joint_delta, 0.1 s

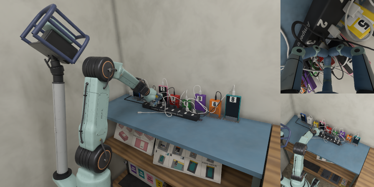R joints -13 -1 114 -60 15 60, 569 73 66, 73 -3 -68, 68 10 73, 1, tips 0 -6 131, 9 6 132, -8 5 133. Torso joints 69. Base. Camera -294 -567 527, 69 64 -34, 65 -75 -11

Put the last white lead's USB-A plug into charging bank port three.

R500505502484498516499t500505496i490493492m511493491 B500500500
